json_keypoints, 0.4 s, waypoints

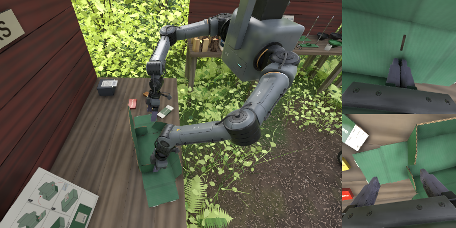R 550 2 115, 23 18 -96, -7 98 17, 94. L 585 304 18, 27 0 -96, -2 100 0, 6. Base. Camera 626 721 855, -19 -67 -72, -97 25 2
{"right": {"points": [522.1, -19.2, 229.7, 553.3, -53.8, 105.4, 545.9, 58.0, 124.4]}, "left": {"points": [553.3, 303.5, 133.7, 585.2, 317.2, 18.0, 585.7, 290.9, 18.1]}, "base": [0.0, 0.0, 0.000]}

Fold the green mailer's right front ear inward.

{"right": {"points": [516.1, 46.0, 242.9, 560.2, 7.4, 130.9, 557.9, 87.0, 130.8]}, "left": {"points": [548.6, 303.4, 120.1, 578.9, 313.8, 4.1, 579.1, 293.8, 4.0]}, "base": [0.1, 0.3, 0.001]}
